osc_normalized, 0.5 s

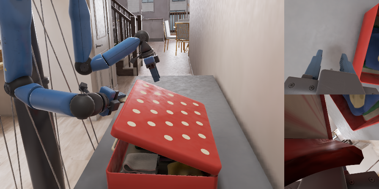R 337 -74 251, 21 96 -20, -38 -11 -92, 13. L 394 339 217, 31 4 -95, 14 -99 0, 44. Base. Camera 659 -940 574, -25 91 -32, 97 25 -4

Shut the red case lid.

[-0.114, -0.014, -0.344, -0.007, -0.241, 0.008, 0.78, 0.000, 0.000, 0.000, 0.000, 0.000, 0.000, 0.07, 0.000, 0.000, 0.000]
